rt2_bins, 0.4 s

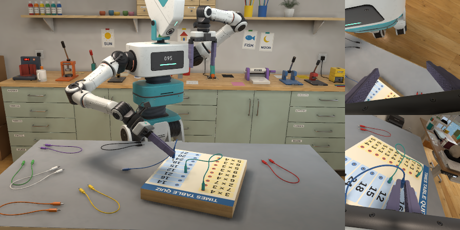R 629 -274 142, 65 51 -57, 74 -61 29, 10. L 277 129 413, 0 0 -100, 0 100 0, 128. Base. Camera 1597 -873 660, -81 50 -30, 53 85 1

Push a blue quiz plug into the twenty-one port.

0 150 143 104 172 157 97 255 128 128 128 128 128 128 0 128 128 128
